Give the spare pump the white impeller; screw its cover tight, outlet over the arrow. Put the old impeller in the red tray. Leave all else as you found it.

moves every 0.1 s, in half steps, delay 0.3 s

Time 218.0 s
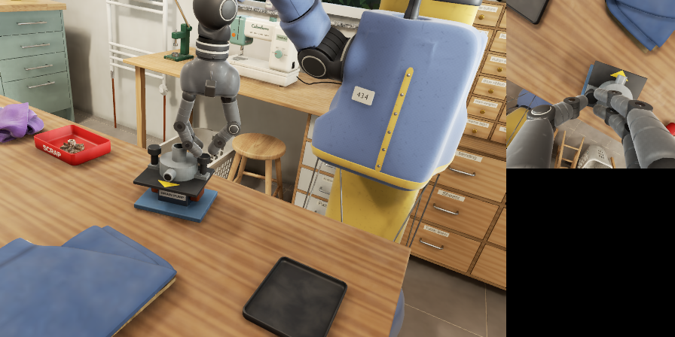C528 R485582429500600500401500487009t500484677i515515679m485515678e474453532

R504502500
R504514500e481520492
R503518499500522500500e450548492
R501510498500562500500e439560495
R501502498500592500500e454548496
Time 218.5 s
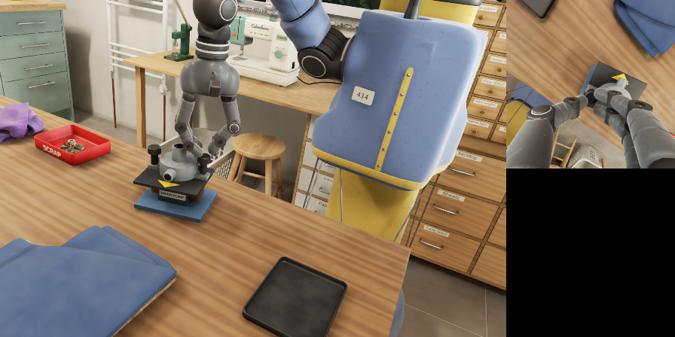C528 R485583428500600500401500486009t500484677i515515679m485515678e473454532

R501502498499602502500i500501500
R501502498499602502500
R501502498500602500500m500499500e476528494
R501502498500604500500t500500499
R501502498499604502500
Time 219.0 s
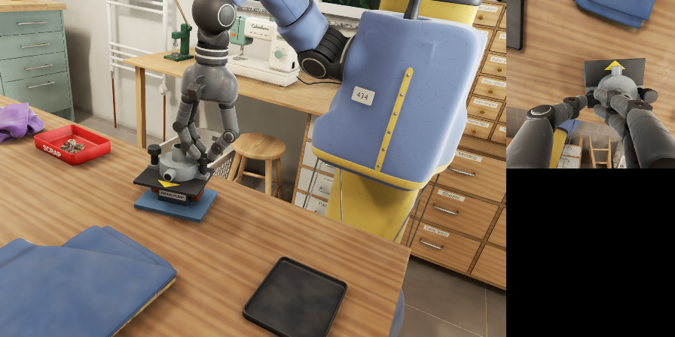C528 R485585428500600500409500541009t500483677i515515678m485516678e464463531

R500502500499602502500e480526494
R500502500500602500500
R500502500500602500500
R500500500499604502500e482526495
R500502500499604502500m500498499
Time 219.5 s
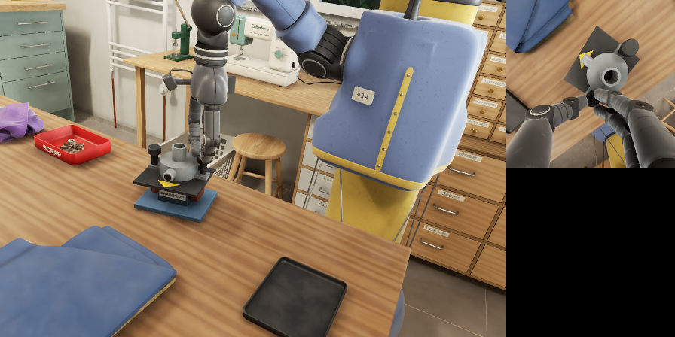C528 R484585428500600500487500599010t500483676i515515678m485516678e457470531

R502502501500604500500e484524496
R501502503500602500500t500500501
R502500501499602502500t500501500
R501500503499604502500t500504499i500497499m500497499e483524498
R502500501499602502500
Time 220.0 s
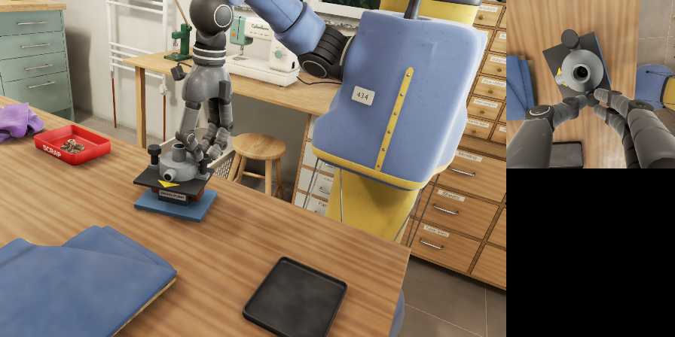C528 R483585428501600500572499570010t500483676i515515678m485516678e453476530

R502500501500600500500m500496499e488522498
R502500501500598500500
R504500502499598502500
R504500502499598502500m500497499e488520498
R504500502499600502500
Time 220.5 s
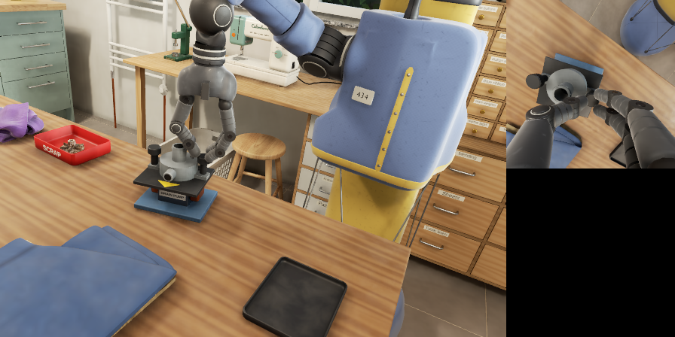C528 R483585429501600500599499486009t500484676i515515678m485515678e450481530

R504500502500598500500e489516499
R504502502500594500500t500503499e504492502
R504500502499592502500i500498500m500498500e508486502
R504500500499594502500
R504502500500596500500e490516497
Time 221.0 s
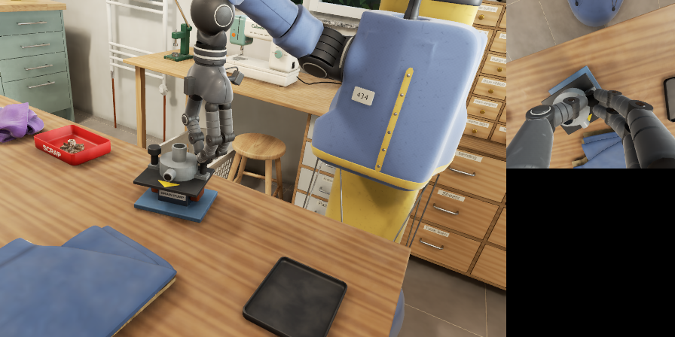C528 R483585429500600500559500419009t500484676i515515678m485515678e448484530

R504502500500598500500t500502499i500499500
R504502500499598502500m500499500e491518495
R504502500499586502500t500501500i500501500
R504500500500560500500m500500499e485528494
R503496499500528500500
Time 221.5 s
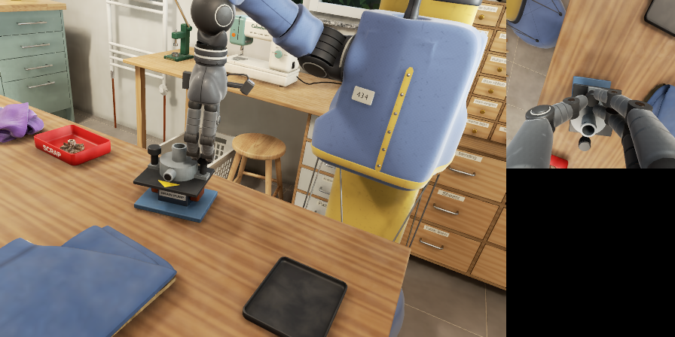C528 R484585429500600500469500405009t500483676i515514678m485515678e448485530

R502486501500498500500t500501499
R504480502500468500500t500502499i500499500m500498500
R502484501500436500500t500503499i500497499m500497500
R500492500500412500500t500499501i500501500m500500501e505490503
R500496500500404500500e507486504
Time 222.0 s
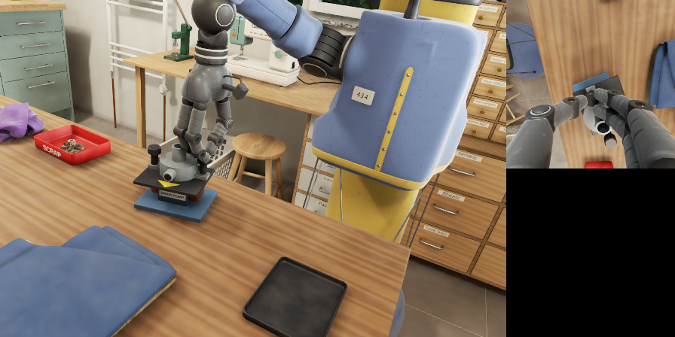C528 R484584429500600500442500419008t500484676i515515678m485515677e446486530

R502496501500402500500i500502501
R502498501500402500500m500501500e506490501
R500498500500402500500
R500496500500402500500e509488500
R498496499502404501500
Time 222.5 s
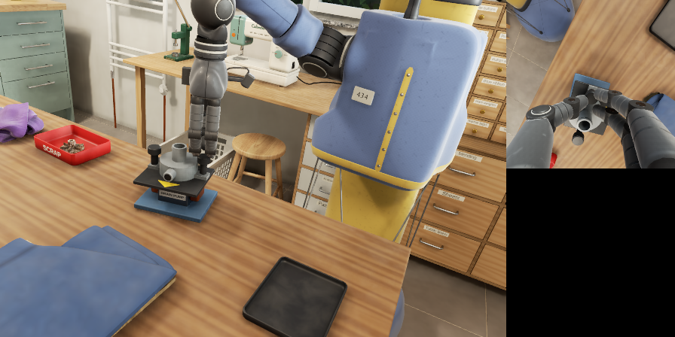C528 R484583429500600500518500402009t500484677i515515678m485514678e448483531

R501496498500404500500e510486498
R501498498500404500500
R503498499500402500500e509486500
R503498499500402500500
R504496497500402500500e512484499
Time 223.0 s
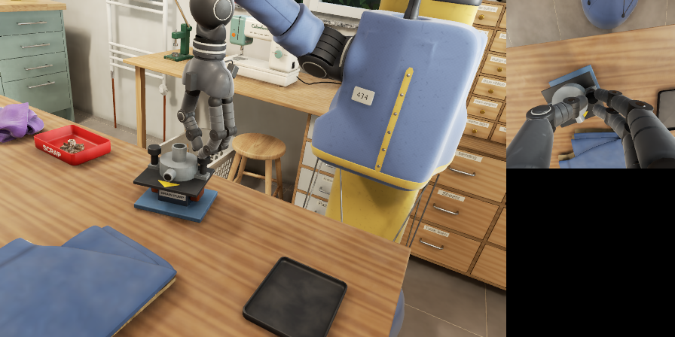C528 R483583429500600500588500453009t500484677i515516678m485515678e451479531

R504496497500402500500
R504498497500404500500e513484498
R503498499500402500500
R503496499500400500500
R504496500500398500500e517482498
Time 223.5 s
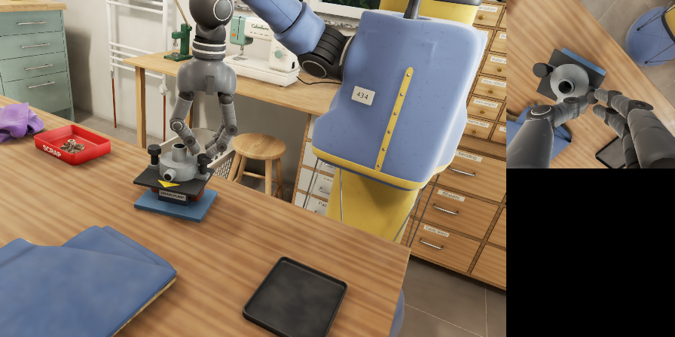C528 R483583428500600500592500539009t500484677i515516678m485515678e455474531

R504498500502398501500
R507496499500398500500
R504496500501398498500e515482501
R504498502501398498500
R505498503500398500500
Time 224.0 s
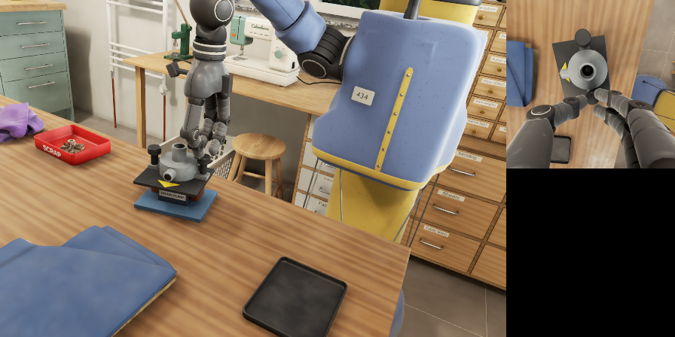C528 R484583428500600500524500597009t500484677i515516678m485515678e459468531

R506498501500398500500e518478500
R505498503500398500500
R505496503500398500500
R504496505500398500500e519480503
R503496504501398498500
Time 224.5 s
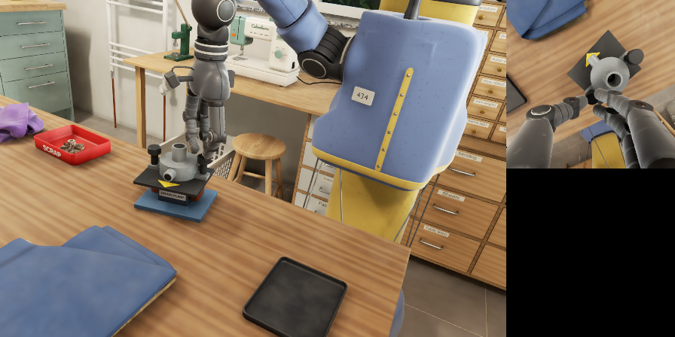C528 R484583428500600500436500577009t500484677i515516678m485515678e464462531

R504496502501398498500e522478500
R501498503500410500500
R501496503500448500500
R504496502500484500500
R502498501500498500500
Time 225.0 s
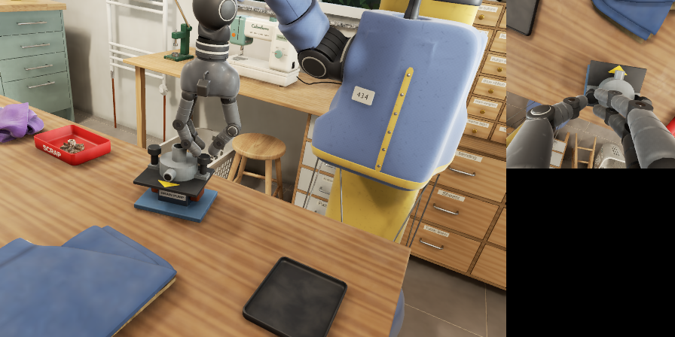C528 R485583428500600500400500495009t500484677i515516678m485515678e470456532

hold
hold
R504510500
R504520500500508500500e475526491
R503516499500542500500
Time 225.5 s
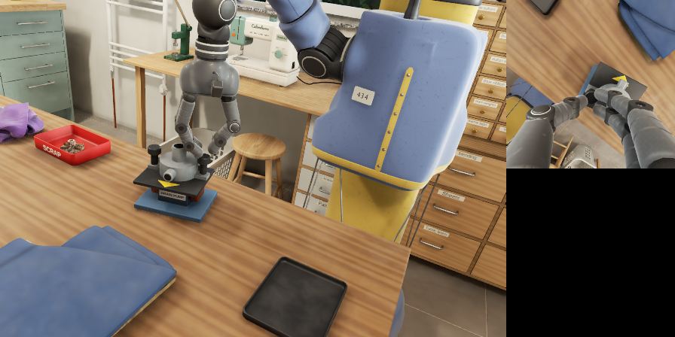C528 R484583429500600500402500480009t500484677i515516678m485515678e471455532

R501504498499580502500
R501502498499600502500
R502502496499604502500e475530496
R502502496500604500500
R501502498500604500500
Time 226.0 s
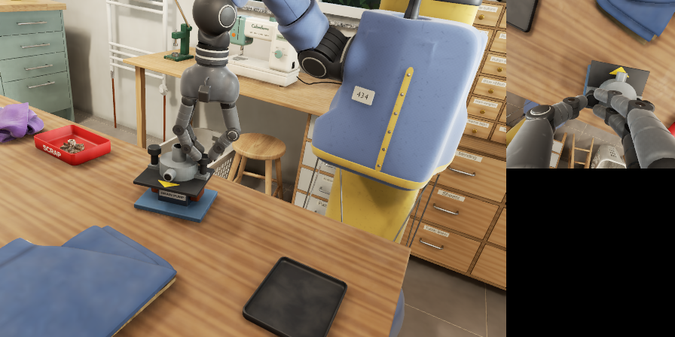C528 R485585428500600500404500528009t500483677i515515678m485515678e465462531

R501502498499604502500e477526497
R500502500499602502500m500499500
R500502500499602502500
R500502500500600500500e480526496
R500502500500600500500
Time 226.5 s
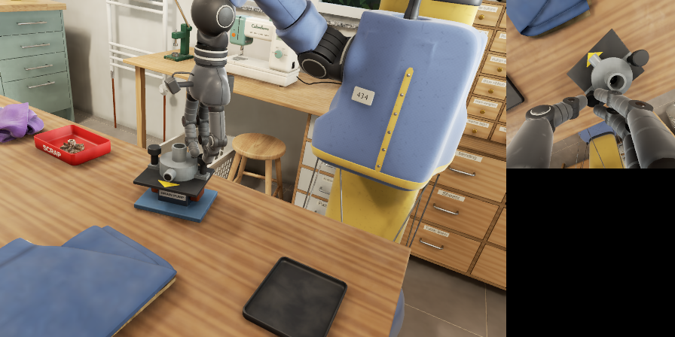C528 R484585428500600500465500594010t500483677i515515678m485516678e459468531

R502502501499600502500t500501500m500498500
R501502503499600502500e483526498
R502502501500600500500
R502502501500600500500e484524496
R502502501499600502500m500498500
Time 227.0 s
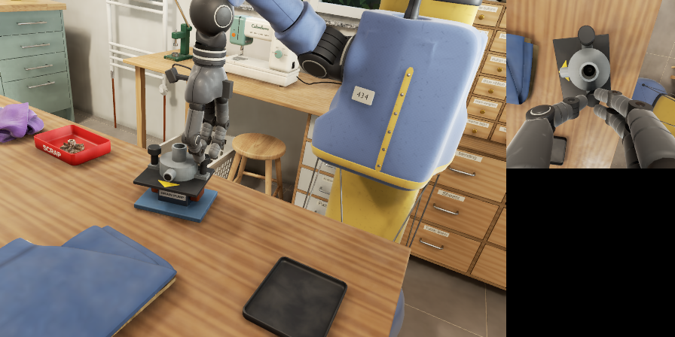C528 R483585428500600500552500585010t500483677i515515678m485516678e455474530

R502502501499600502500
R502502501499600502500m500497500e485522499
R502502501500600500500
R504502502500600500500t500501499m500497499e488520498
R504502502499600502500
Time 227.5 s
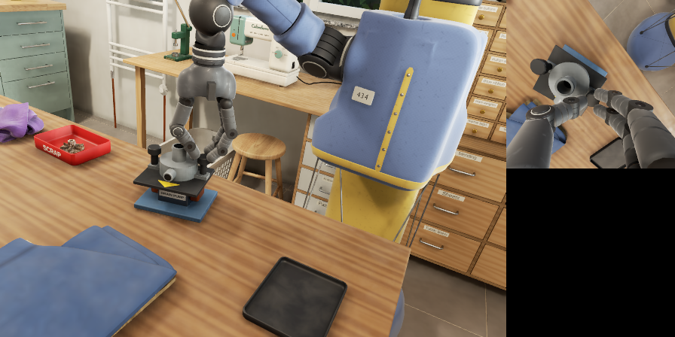C528 R483585428500600500599500511010t500483677i515516678m485516679e451479531

R504502502499600502500
R504502502499600502500e488522498
R504502502500596500500
R504500502500594500500e496508498
R504502502500596500500t500502500i500501500e498502499
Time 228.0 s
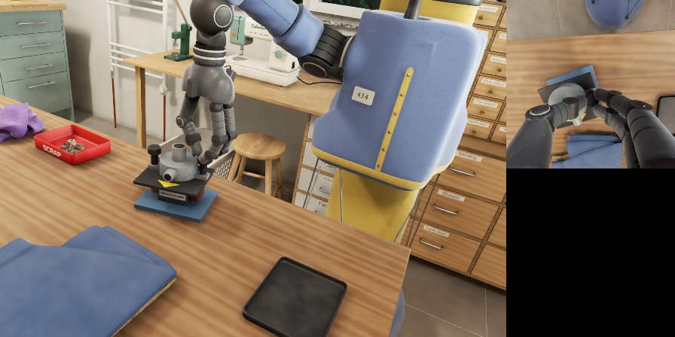C528 R483586429500600500571500429010t500483676i515515678m485515678e448484530

R506502501499598502500
R504500500499598502500t500503500e504494497
R504502500500594500500t500503499e512484499
R506500501500588500500
R504502500500564500500e487524495
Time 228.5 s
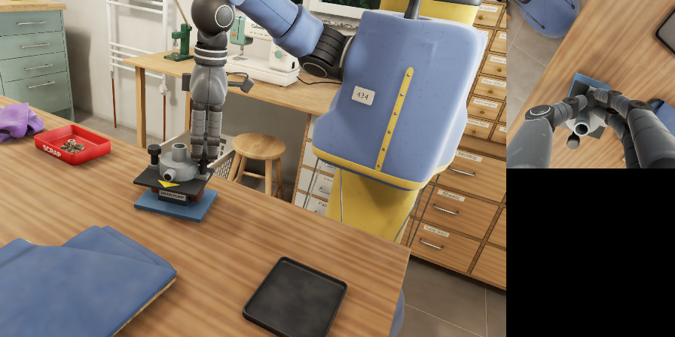C528 R484586429500600500500500400010t500483677i515515678m485515678e447485530

R503500499500536500500t500503499
R504490500500506500500
R504480500500480500500i500500501
R502480501500446500500t500503499m500499500
R502488501500418500500t500499500
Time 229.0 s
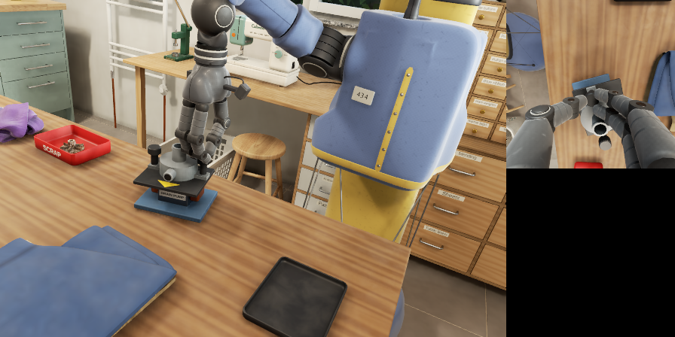C528 R484585429500600500448500415010t500483677i515516678m485515678e448484530

R500496500500404500500m500501500e508488502
R500498500500400500500
R500498500500402500500e510484503
R499498502500402500500
R500496500500402500500
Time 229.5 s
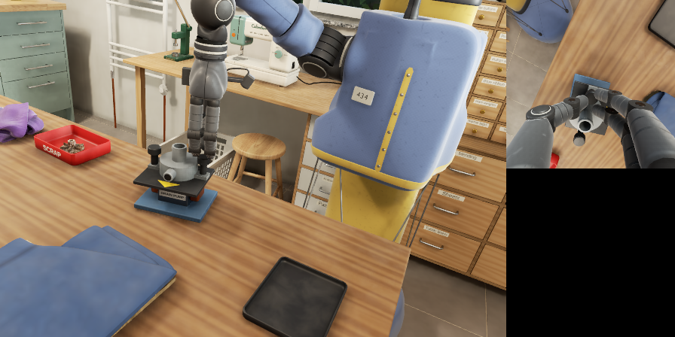C528 R484583429500600500516500401008t500484676i515516679m485514678e450481531

R500498500502402501500e510486498
R501498498502402501500
R504496497500402500500e513482500
R501496498500402500500
R501496498500402500500e512484499
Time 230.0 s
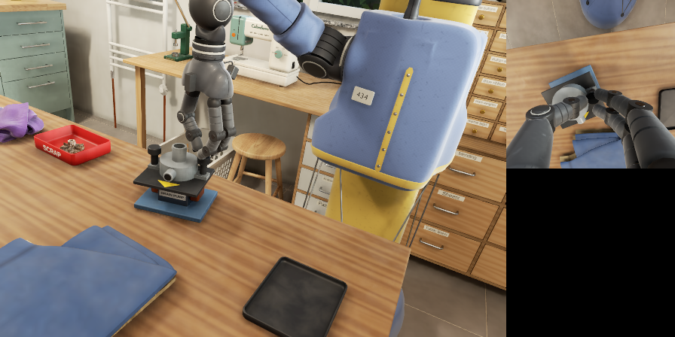C528 R483583429500600500587500451009t500484676i515516679m485515678e453476531

R503498499501402498500
R505498498501402498500e514484498
R504498497500402500500
R504496497500402500500e516480499
R504496500500400500500
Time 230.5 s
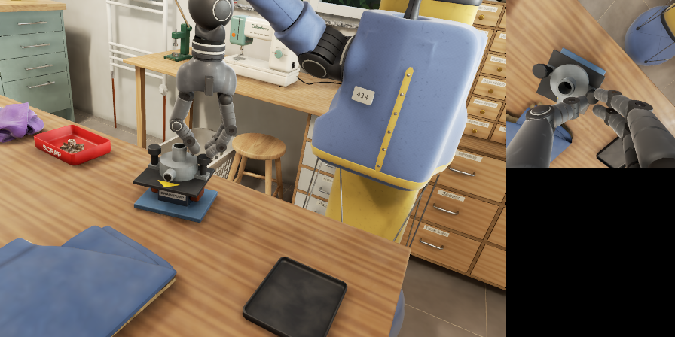C528 R483583428501600501593499538009t500484676i515516679m485515678e457471531

R505496498500398500500
R504498500500396500500e519480499
R506496501500396500500
R506496501500398500500
R504498500500398500500e518480500
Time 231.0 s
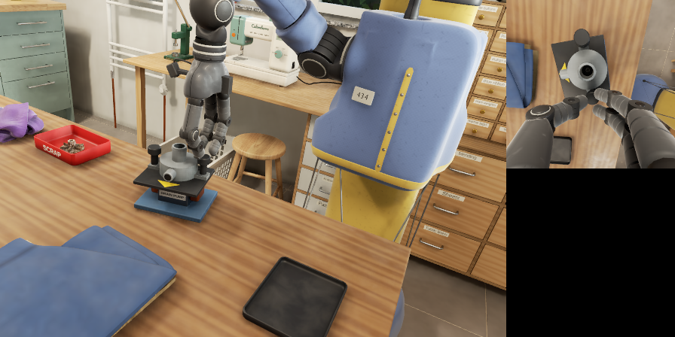C528 R483583428500600500525500597009t500484676i515516679m485515678e462465531

R504498502501396498500
R505496503501398498500e522478500
R505496503500398500500
R504498505500398500500
R503498504500396500500e523478499
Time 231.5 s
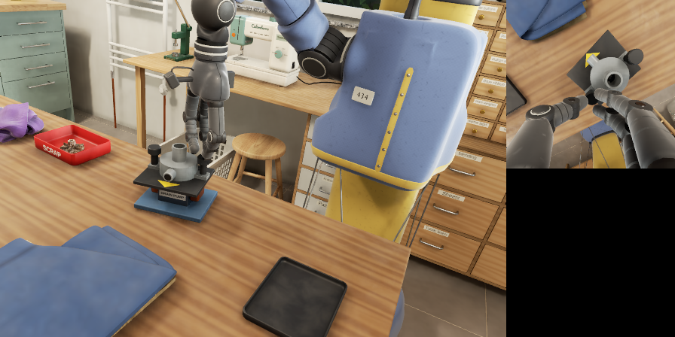C528 R484583428500600500437500577009t500484676i515516679m485515678e468459531

R504496502501396498500
R504496502501398498500
R503498504500428500500
R501498503500468500500
Re503498499
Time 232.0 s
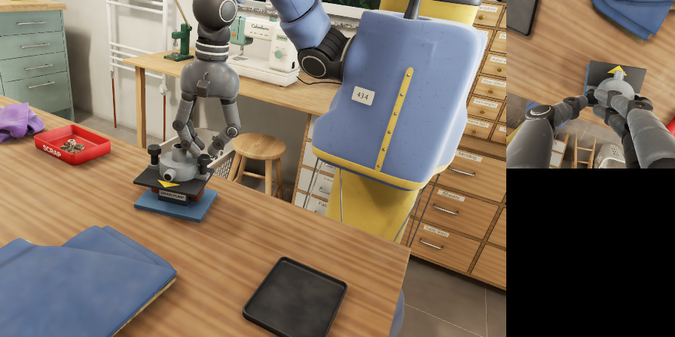C528 R485583428500600500400500494009t500484676i515516679m485515678e475452531

hold
R504496500
hold
hold
R502510501e482516495
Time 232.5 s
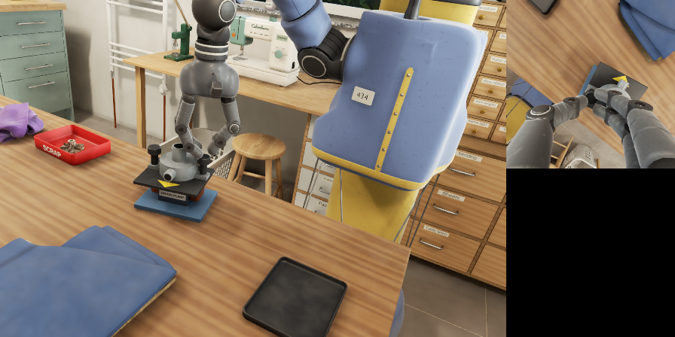C528 R485583429500600500402500480009t500484676i515516679m485515678e476451532

R502518501500508500500e463534494
R503516499500540500500e425572497
R504504497499578502500i500500499e407594496
R501504498499598502500
R502502496499602502500t500499501
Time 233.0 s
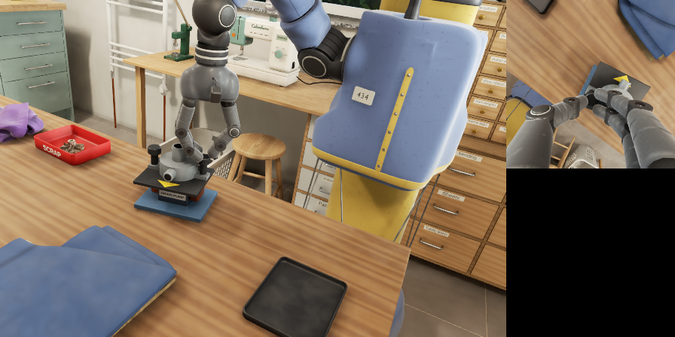C528 R485585428500600500400500492009t500484676i515515679m485516678e469458531

R504500497500602500500
R501502498500602500500
R500504500500602500500i500501501m500499500e480526494
R500502500499602502500
R502502501499600502500t500501500m500498500e493510496
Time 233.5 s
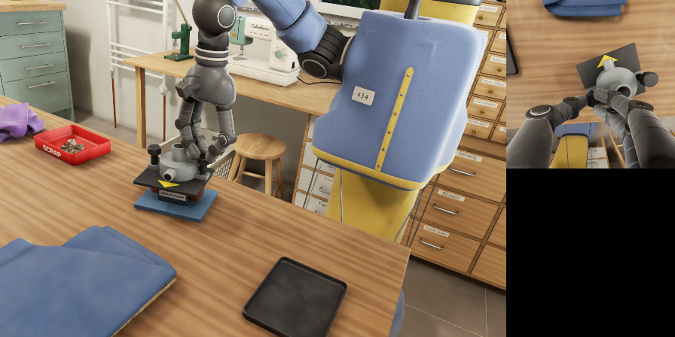C528 R484585428500600500432500573010t500483677i515514677m485516678e457471531

R501502498500596500500
R501500498500594500500e490516497
R500502500500598500500
R502502501499602502500m500497500
R502502501499602502500e484522496
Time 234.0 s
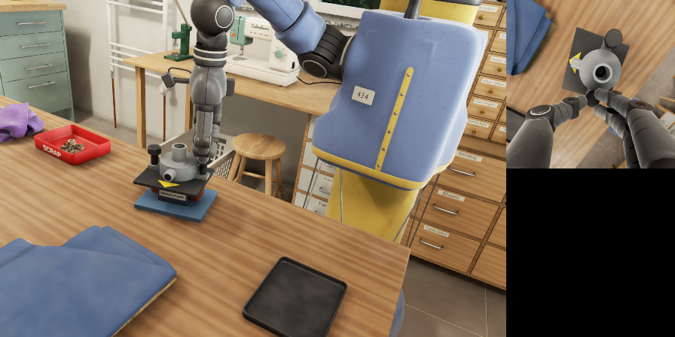C528 R484586428500600500506500600011t500483677i515516678m485517678e456473530

R501502503499602502500
R502502501499602502500m500496499
R502502501500602500500t500502499e486524497
R502502501500602500500
R502502501499602502500
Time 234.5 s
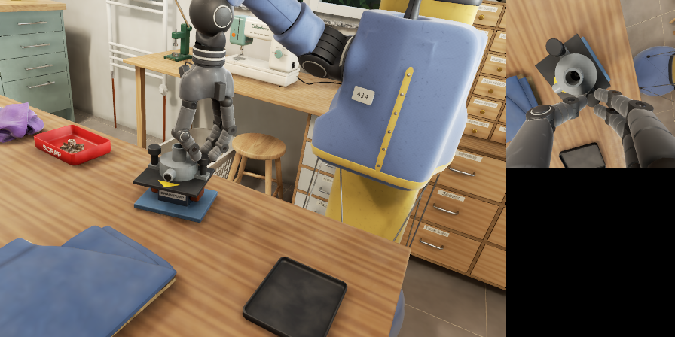C528 R483586428500600500587500549011t500483677i515516678m485516679e451479530

R504502502499602502500e488520498
R504502502499602502500
R504500502500598500500
R504502502500596500500i500499500e498504499
R504502502500594500500m500496499e511484501
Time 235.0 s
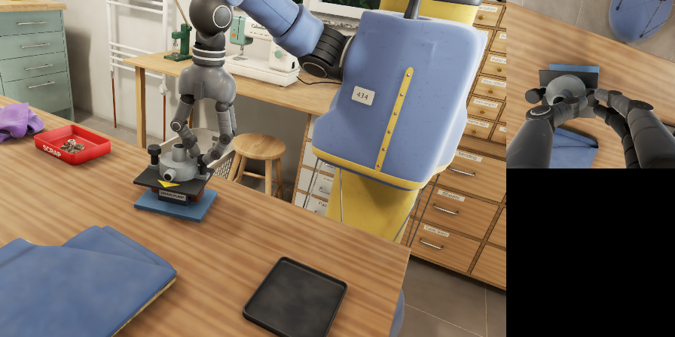C528 R483586429500600500592500460010t500483677i515515678m485516678e448483530

R504500500499596502500
R504502500499598502500e495512497
R504502502500598500500t500503499
R506500501500596500500m500497499e491516495
R504502500500592500500e486526493
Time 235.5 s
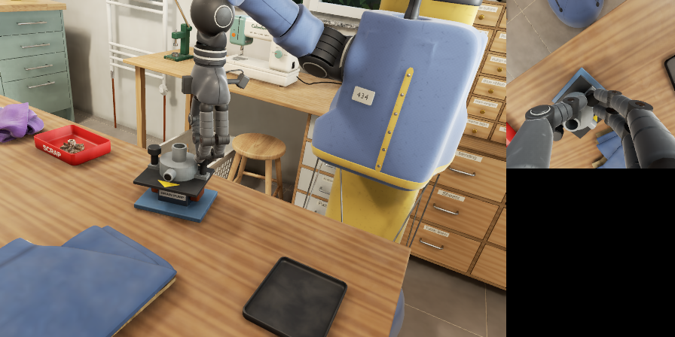C528 R484586429500600500528500404010t500482677i515515678m485515678e448483530

R506502501499588502500
R504502500499570502500t500504499
R504500500500546500500i500501500
R504492500500516500500m500498499
R504482500502488501500
